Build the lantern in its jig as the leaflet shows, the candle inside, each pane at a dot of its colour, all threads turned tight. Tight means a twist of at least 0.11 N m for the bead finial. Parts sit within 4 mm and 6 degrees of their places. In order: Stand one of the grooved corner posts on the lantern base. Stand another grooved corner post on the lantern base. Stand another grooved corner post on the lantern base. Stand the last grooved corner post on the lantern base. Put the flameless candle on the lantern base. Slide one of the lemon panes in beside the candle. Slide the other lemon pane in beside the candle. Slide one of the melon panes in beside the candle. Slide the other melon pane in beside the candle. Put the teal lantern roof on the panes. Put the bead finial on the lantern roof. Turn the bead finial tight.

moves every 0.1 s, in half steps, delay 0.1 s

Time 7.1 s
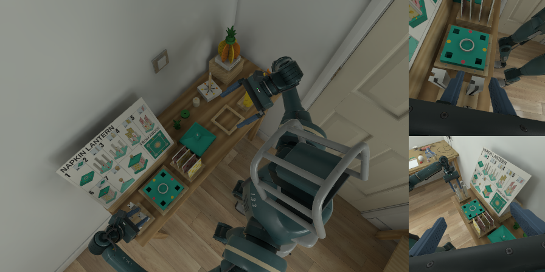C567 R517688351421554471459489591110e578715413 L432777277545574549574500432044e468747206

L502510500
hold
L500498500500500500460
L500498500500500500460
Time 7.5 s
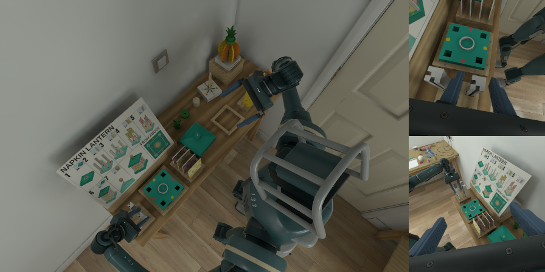C567 R517688351421554471459489591110e578715413 L432780277545574549574500432044e468748206

L500500500500500500461
L500500500
hold
hold
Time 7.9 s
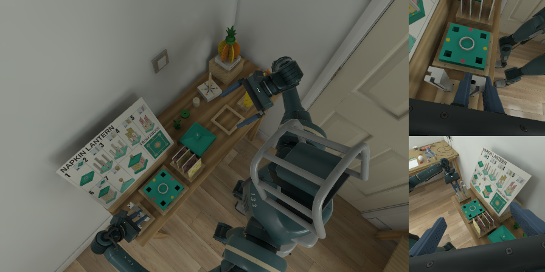C567 R517688351421554471459489591110e578715413 L432780277545574549574500432020e468748206

L500496500
L500478500
L502460502
L515450517498500500500
L534452538496500500500
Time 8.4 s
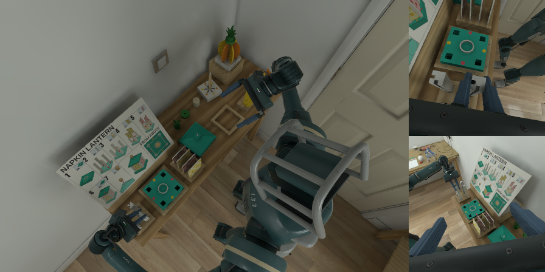C567 R517688351421554471459489591110e578715413 L433774278545574549574500433020e468746206

L553462559494500500500
L563474569492500498500
L566482573492500498500
L568488575494500500500
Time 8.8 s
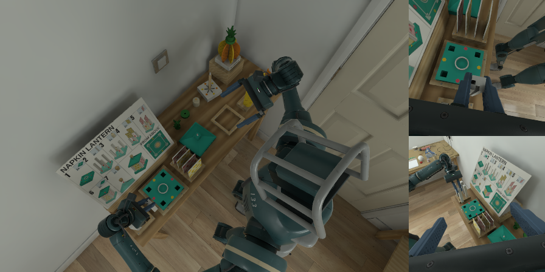C567 R517688351421554471459489591110e578715413 L443767290546577545574496433020e466746209

L570498576494500500500
L570508576494500498500
L566512573492500498500
L561514569494500500500e503520556
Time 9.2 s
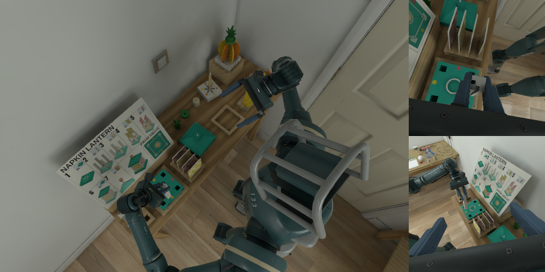C567 R517688351421554471459489591110e578715413 L458767306546579541574492433020e465749218

L544520550496500500500
L527528527
L509520510
hold
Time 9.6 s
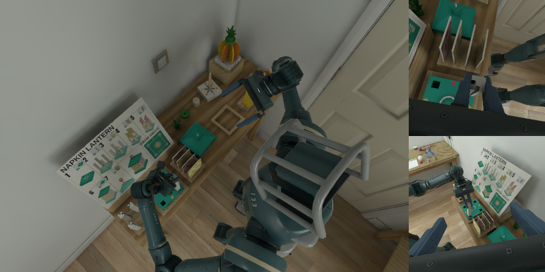C567 R517688351421554471459489591110e579715413 L466772315546580539574490433020e466752226

hold
hold
L498508500
L496514502498500500500
L496514502
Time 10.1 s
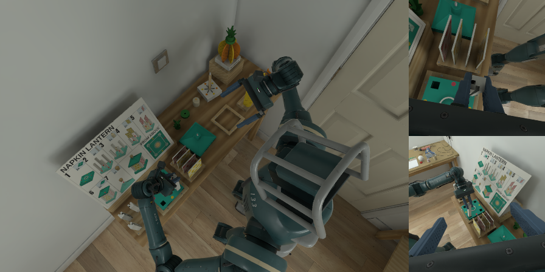C567 R517688351421554471459489591110e579715413 L466773315546580539574490433020e466753226

L498506502
L500502504
L500502506
L500502508
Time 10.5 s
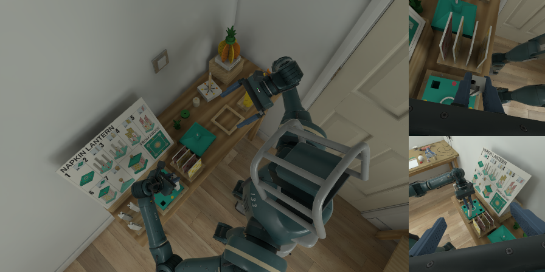C567 R517688351421554471459489591110e579715413 L465775316546580538574490433020e466753227

L500502504502500500500
L500502496506500500500
L501504486512500501500
L501506480518500501500
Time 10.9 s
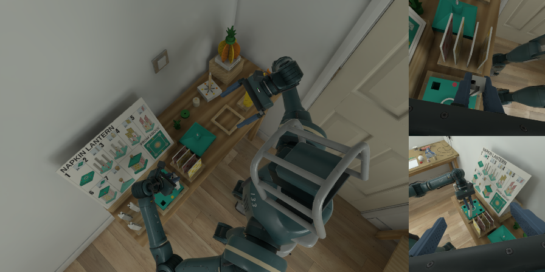C567 R517688351421554471459489591110e579715413 L465775316546579540574491433020e467753227

L501508476518500501500
L501512482512500501500
L500516490
L500514498
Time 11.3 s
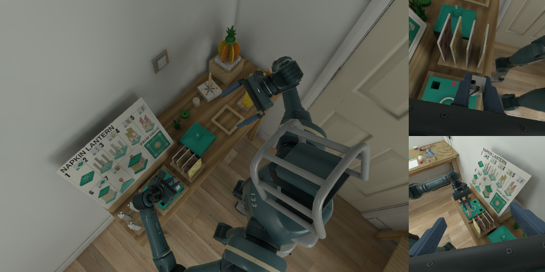C567 R517688351421554471459489591110e579715413 L466777312545575549574499433020e470756219

L498512498
hold
L500504498500500500500
hold
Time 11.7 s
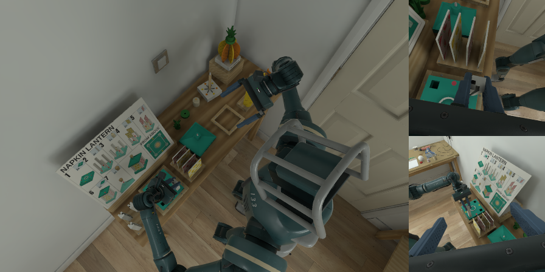C567 R517688351421554471459489591110e579715413 L465779312546575549574499432020e471757218

hold
L500502500500500500523
hold
hold
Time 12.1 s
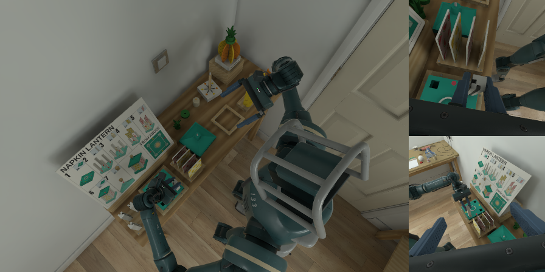C567 R517688351421554471459489591110e579715413 L466779312546574549574499432028e471757218

hold
hold
hold
L500496500
L500478500
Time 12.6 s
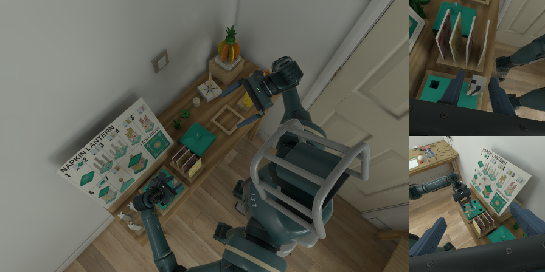C567 R517688351421554471459489591110e579715413 L466779312546574549574499432043e471757218

L496456498
L485440483
L470436466
L451450447
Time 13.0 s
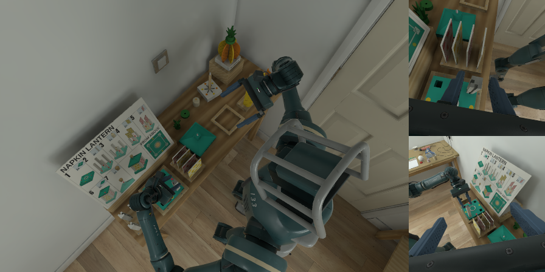C567 R517688351421554471459489591110e579715413 L463770310545575549574499432043e469754218

L437466435
L429484428
L427494428
L428502426
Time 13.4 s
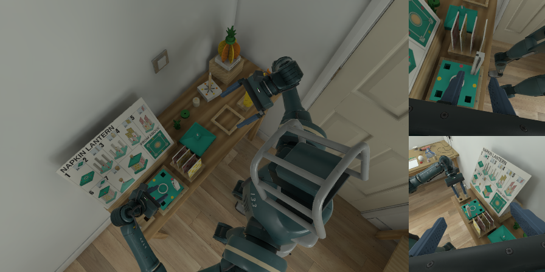C567 R517688351421554471459489591110e579715413 L450763296546574549574499433043e467748211

L428504426
L428508426
L428510426
L429512428
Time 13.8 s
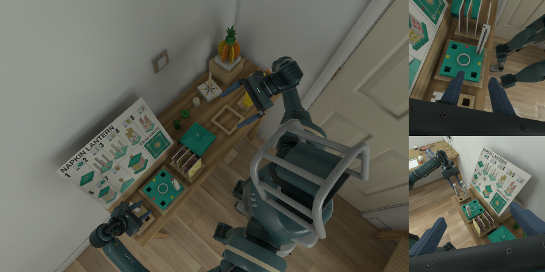C567 R517688351421554471459489591110e579715413 L435764280546574550574499433043e466744206

L435512433e488470493
L447510447498500502500
L462506462
L481504481500500502500
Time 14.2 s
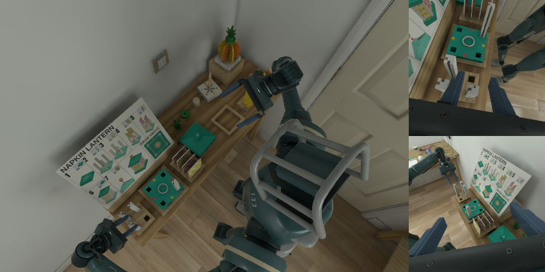C567 R517688350421554471459489591110e579715413 L423766268546574549574499433043e464738205

L494502494
hold
hold
L504516504
L508534506
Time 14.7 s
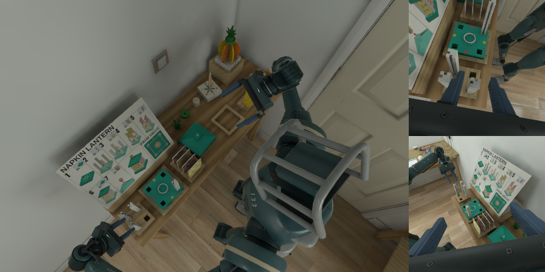C567 R517688351421554471459489591110e579715413 L422766266545574549574500433043e464738205

L510546506
L508546506
L506544506
L504536504
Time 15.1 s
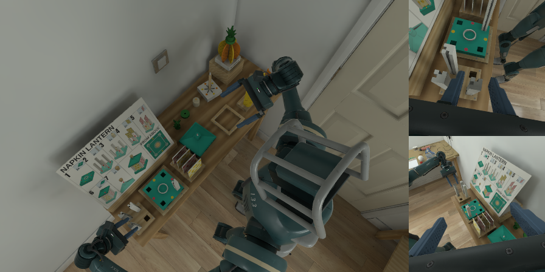C567 R517688351421554471459489591110e579715413 L423775267545574549574500433043e465741205

L502520502
L500508500
hold
L500500500500500500460
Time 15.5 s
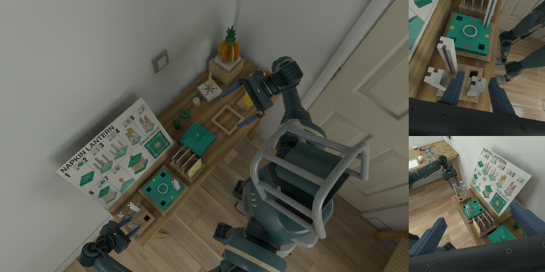C567 R517688351421554471459489591110e579715413 L424780268545574549574500432043e466742205

L500498500500500500460
L500498500500502500460
L500500500500500500467
L500500500500500500500
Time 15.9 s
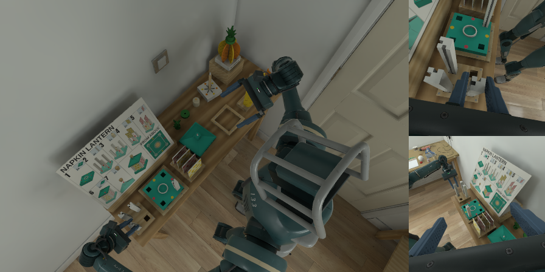C567 R517688351421554471459489591110e579715413 L424779268546574549573500432024e466742205

hold
L500498500
L500480500
L502460502
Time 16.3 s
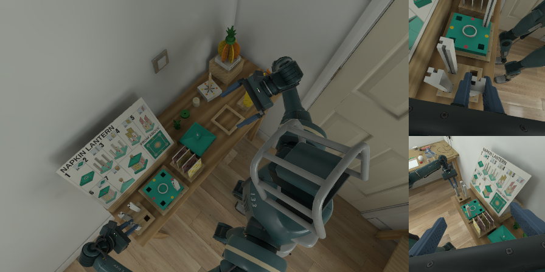C567 R517688351421554471459489591110e579715413 L424779268546574549573499432020e466742205

L515450517498500500500
L532454536496500500500
L549470557492500500500
L559486569492500498500
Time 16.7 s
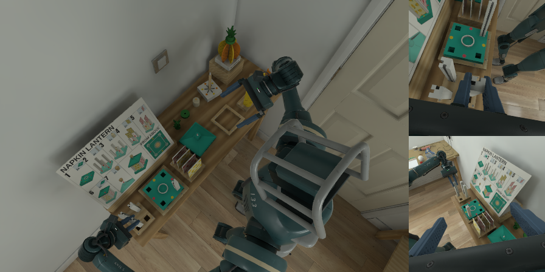C567 R517688351421554471459489591110e579715413 L428770273545576547574498432020e465740205

L566498577492500498500
L566500577490500500500
L564500575490500500500
L559502569492500500500
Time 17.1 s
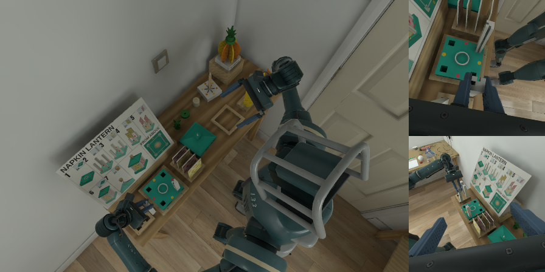C567 R517688351421554471459489591110e579715413 L441769289546579541574493433020e465743209

L542512550
L523522527498500498500
L509518510
hold
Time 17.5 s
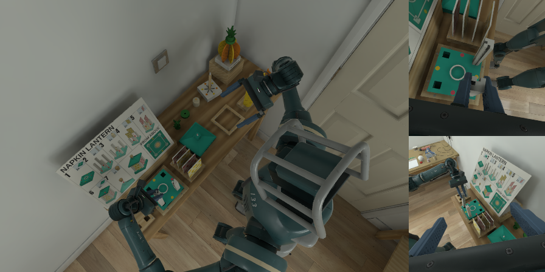C567 R517688351421554471459489591110e579715413 L449772298546580539573490433020e464746214

hold
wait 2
L502506498498500502500
L504510498
L502510500
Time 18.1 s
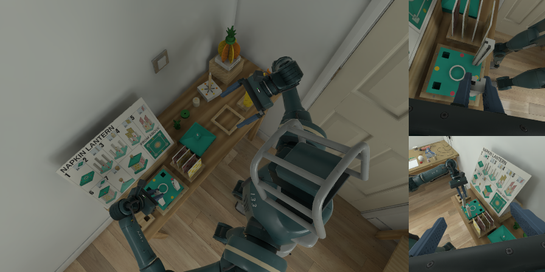C567 R517688351421554471459489591110e579715413 L449773298546580539574490433020e464746215

L500508500
L500504504
L502502506
L500502508
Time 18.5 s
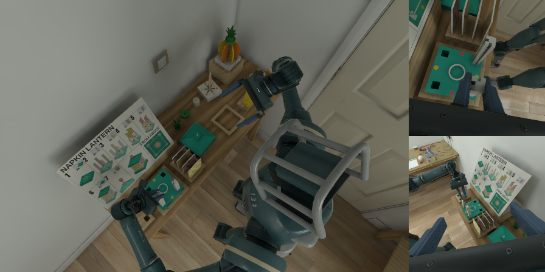C567 R517688351421554471459489591110e579715413 L449774298546580538574490433020e465746215

hold
L500502496506500500500
L501504486514500503500
L501506480518498503500
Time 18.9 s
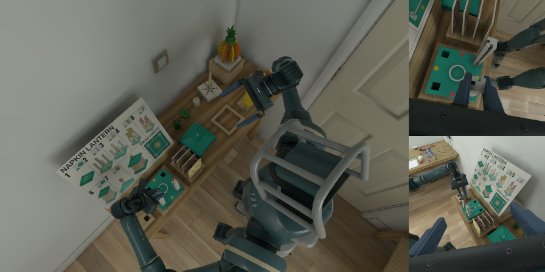C567 R517688351421554471459489591110e579715413 L449775298546580539573490433020e465747215

L499508478518500501500
L499512484512500501500
L498514490506500500500
L500514496
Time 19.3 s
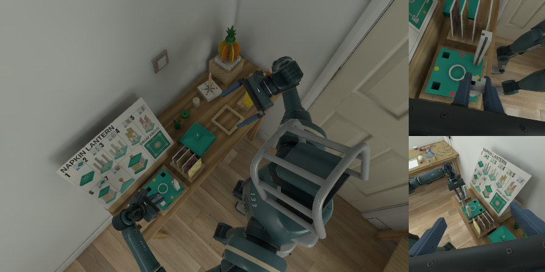C567 R517688351421554471459489591110e579715413 L450777295545575548574499433020e469749207

L500512498
hold
hold
hold
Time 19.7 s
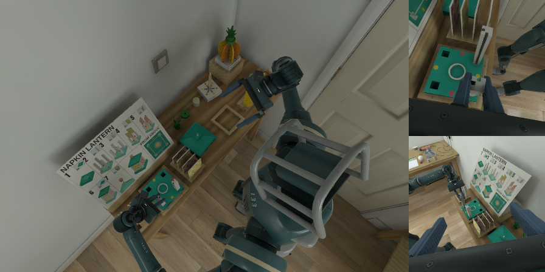C567 R517688351421554471459489591110e579715413 L450779294545575549574500433020e469750207

L500502498498500500523
hold
hold
hold
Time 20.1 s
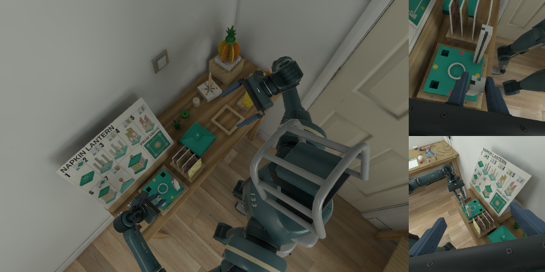C567 R517688351421554471459489591110e579715413 L450779294545575549574500433034e469750207

hold
hold
L500496502
L500478500
L496458500
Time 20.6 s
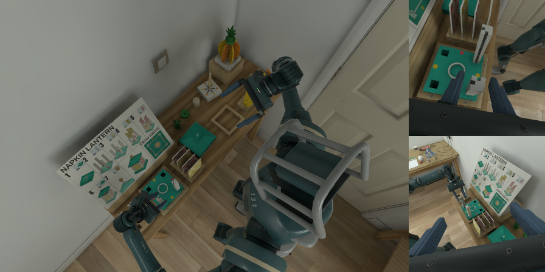C567 R517688351421554471459489591110e579715413 L450779294545575549574500433043e469750207

L480444495
L458442490
L429460482502500498500
L411484478
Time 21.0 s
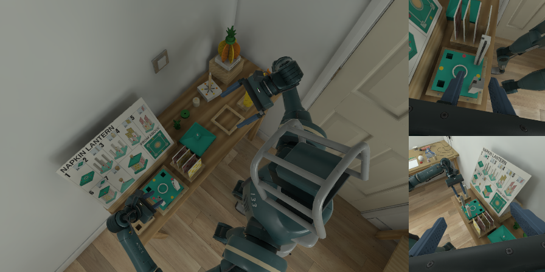C567 R517688351421554471459489591110e579715413 L445769293545575549574500433043e466745208

L403498475
L407500477502500500500
L427500482
L449502487500500500500
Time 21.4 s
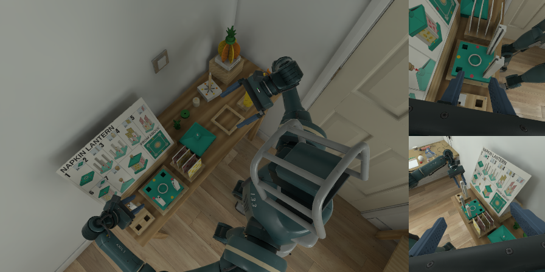C567 R517688351421554471459489591110e579715413 L427766288546573550574500433043e461740216

L472504493
hold
hold
hold
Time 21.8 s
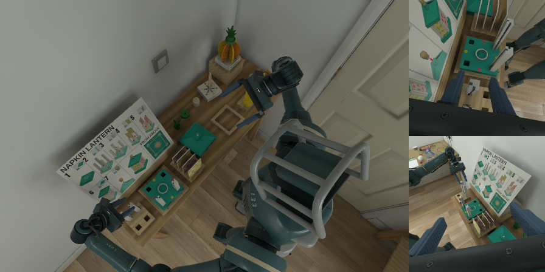C567 R517688351421554471459489591110e579715413 L420766286546573550574500432043e459737220

L502518502
L506534506
L508546506
L506546506
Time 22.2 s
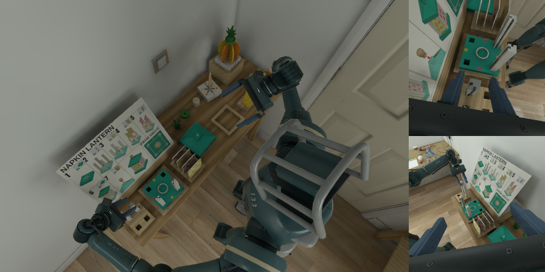C567 R517688351421554471459489591110e579715413 L421771287546573550574499432043e459738220

L506544504
L504534504
L502520502
hold
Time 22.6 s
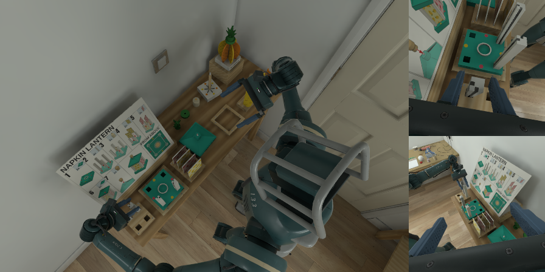C567 R517688351421554471459489591110e579715413 L422779288546573550574499432043e461742221

hold
L500500500500500500460
L500500500500500500460
L500500500500500500460
L500500502500500500467
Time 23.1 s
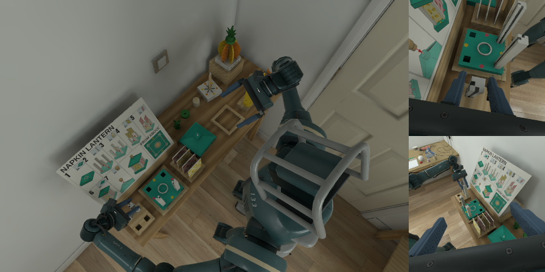C567 R517688351421554471459489591110e579715413 L422779288546573550574500432033e461742221

hold
L500500500
L500496500
L500476498
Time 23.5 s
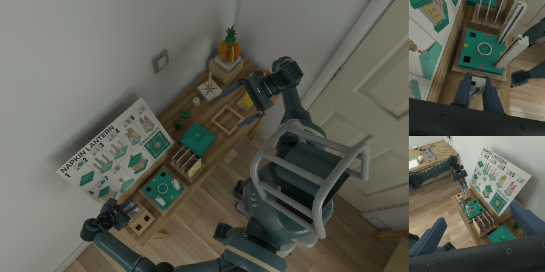C567 R517688351421554471459489591110e579715413 L422779288546573550574499432020e461742221

L500454502500498500500
L505450510500488500500
L511460523500476498500
L514474531498468496500
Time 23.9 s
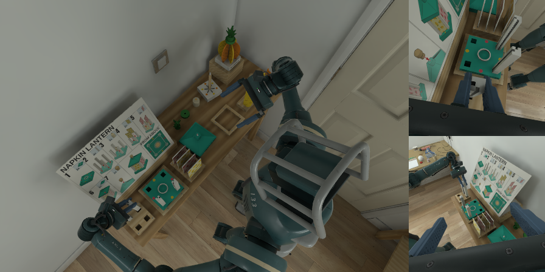C567 R517688351421554471459489591110e579715413 L422771289543574552577499437020e460740219

L516484537498464496500e515520477
L518490537498460496500e517524477
L516490537498460498500
L516488537498460498500
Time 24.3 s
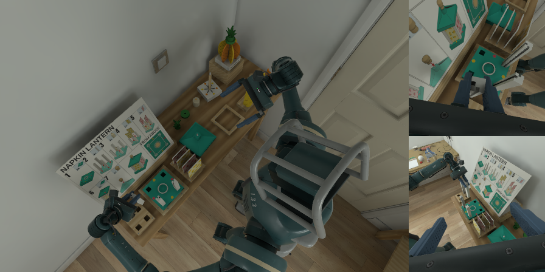C567 R517688351421554471459489591110e579715413 L426768297530574561591497460020e463744214

L516488537498462496500
L516490537498460496500
L516492537498460496500
L516496535498462496500
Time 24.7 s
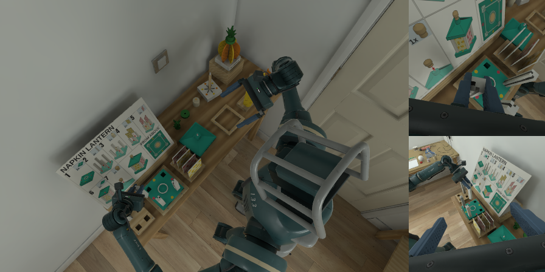C567 R517688351421554471459489591110e579715413 L429766305512575565599495487020e465746210

L516498535498462496500
L516500535498460496500
L516502535498460496500
L516504533498462496500
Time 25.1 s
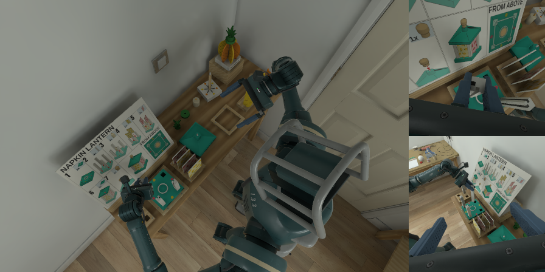C567 R517688351421554471459489591110e579715413 L432766312495576565599493515020e466747211

L516506533498462498500
L516506533498460498500
L516506533498460496500
L516506533496460496500
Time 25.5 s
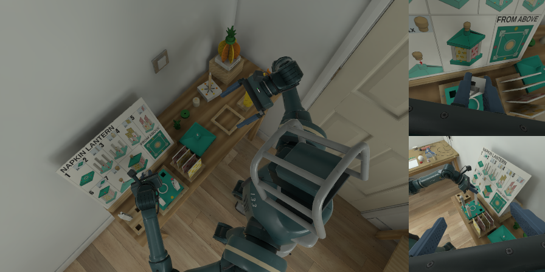C567 R517688351421554471459489591110e579715413 L435767319479577561590492542020e466750216

L516508533496460496500
L516508531496462496500
L517508529498464496500
L511516521498472498500
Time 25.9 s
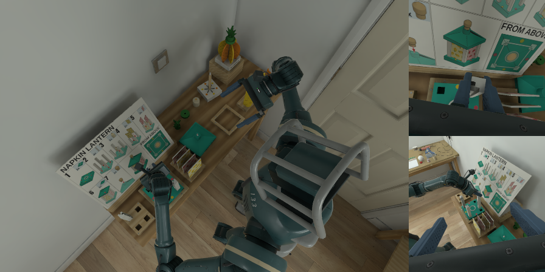C567 R517688351421554471459489591110e579715413 L439769325465579551575491566020e467753226

L507526512500484498500
L504520504500492500500
hold
hold
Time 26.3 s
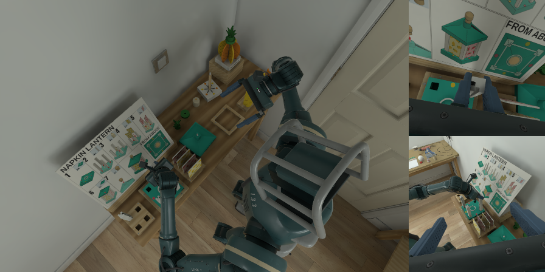C567 R517688351421554471459489591110e579715413 L440772328459579546567491574020e468756232

hold
L498508500
L496514500498500498500
L496514498
L498508500
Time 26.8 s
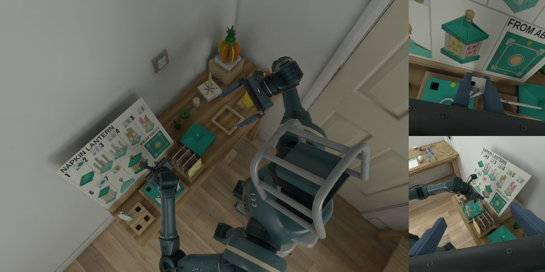C567 R517688351421554471459489591110e579715413 L440774328460579546567491574020e468756232

L496504500
L494500500
L494502500
L496502500500500502500
